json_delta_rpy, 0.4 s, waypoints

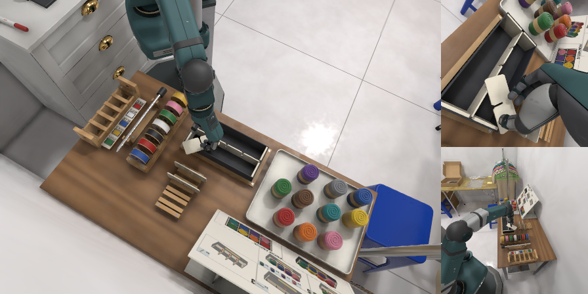R 77 610 890, 32 -22 -92, -41 84 -34, 30, tips 15 25 124, 21 69 125, 4 69 125. Base. Camera 193 927 1632, -20 -33 -92, -93 37 7

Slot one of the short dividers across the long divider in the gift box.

{"arm": {"position": {"x": 32.6, "y": 16.4, "z": -0.1}, "rotation": {"roll": -11.4, "pitch": 3.2, "yaw": -24.4}, "thumb": {"thumb_x": 0.2, "thumb_y": 0.2, "thumb_z": 0.3}, "index": {"index_x": 0.0, "index_y": -0.3, "index_z": 0.1}, "middle": {"middle_x": -0.2, "middle_y": 0.0, "middle_z": -0.1}}, "base": {"forward": 0.2, "left": 0.0, "turn_left": 0.0}}
